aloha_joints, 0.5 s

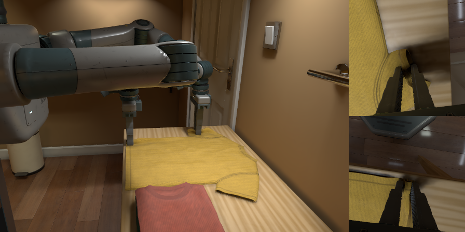R joints 94 -4 -102 112 -91 77 -65, 390 129 794, 0 0 -100, -1 100 0, 16. L joints 103 29 -120 87 103 -67 53, 673 200 794, 1 1 -100, -1 100 1, 16. Torso joints 593. Base. Camera 394 -762 1215, 17 93 -34, 99 -17 3
[1.798, 0.514, -2.100, 1.525, 1.792, -1.173, 0.925, 0.13, 1.642, -0.061, -1.784, 1.954, -1.590, 1.347, -1.139, 0.13, 0.593, 0.000, 0.000, 0.000]

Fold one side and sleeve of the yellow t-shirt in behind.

[1.789, 0.504, -2.094, 1.519, 1.796, -1.169, 0.930, 0.01, 1.639, -0.043, -1.790, 1.975, -1.597, 1.344, -1.135, 0.02, 0.592, 0.000, 0.000, 0.000]
